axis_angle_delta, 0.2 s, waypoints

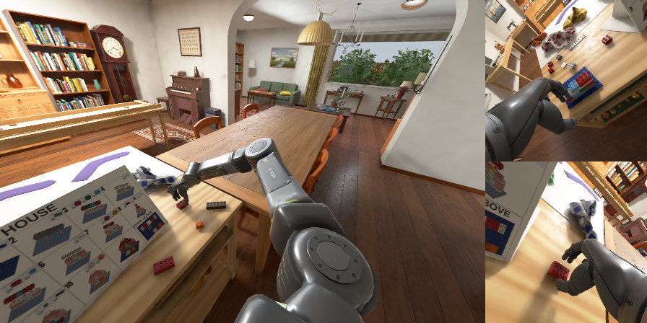R 596 -419 37, 0 0 -100, 100 -2 0, 44, tips 15 17 124, 23 77 126, 6 77 125, -10 40 66, -22 39 59. L 360 430 132, 0 0 -100, -100 9 0, 42, tips 15 -18 124, 24 -75 125, 7 -75 126, -10 -41 66, -21 -39 60. Base. Head -58 30. Camera 64 -77 614, 43 -74 -52, -85 -53 4

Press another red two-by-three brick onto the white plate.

right position: -0.1 0.0 -1.3; rotation: 0.27 -0.47 -0.84 0.1; gripper: 3.6; thumb: 0.0 0.4 0.0; index: 0.0 -0.6 0.0; middle: 0.0 -0.5 0.0; ring: 0.0 0.0 0.0; little: 0.0 0.0 0.0
left position: 0.0 0.0 0.0; thumb: 0.0 0.0 0.0; index: 0.0 -0.1 0.0; middle: 0.0 0.0 0.0; ring: 0.0 0.0 0.0; little: 0.0 0.0 0.0
base: 0.0 0.0 0.0
